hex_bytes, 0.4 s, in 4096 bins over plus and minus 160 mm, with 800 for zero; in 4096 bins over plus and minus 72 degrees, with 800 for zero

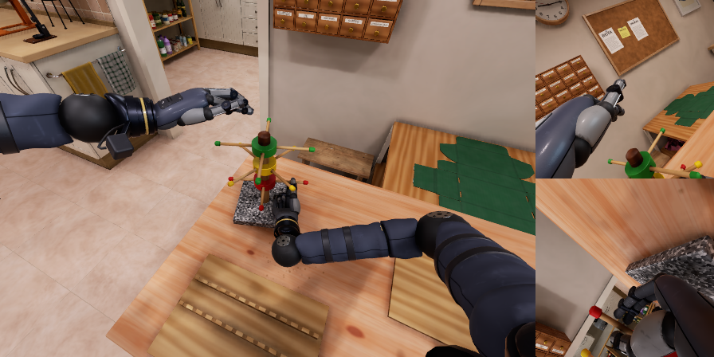R 74 523 466, 8 -42 91, -1 91 42, 14, tips 15 32 124, 24 61 125, 7 61 125, -10 40 66, -21 39 60. L -78 277 385, 59 77 23, -64 63 -45, 0, tips 56 -104 75, 21 -106 124, 4 -106 126, -12 -107 122, -32 -102 104. Base. Head -10 47. Camera 643, 0 73 68, 100 0 0

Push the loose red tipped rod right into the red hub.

7FC8077E9800800800D7E800800800800800800800800800800800800800800800800800800800800800FFF800800800800800800800800800800800800800800800800800800800800
